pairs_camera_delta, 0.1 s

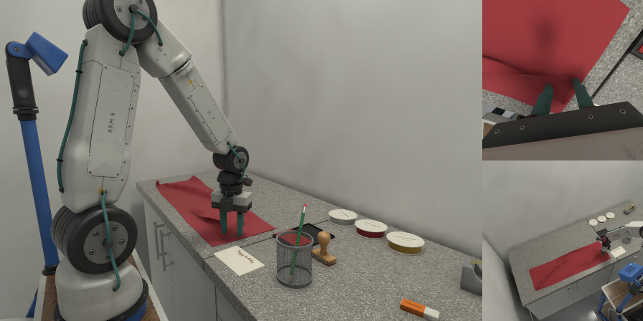R -27 211 880, 1 98 21, 93 7 -37, 40. Camera 402, -3 -98 -20

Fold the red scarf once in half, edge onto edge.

position x=+0 y=+3 z=+1 rotation rx=+0.0 ry=-0.1 rz=-0.1
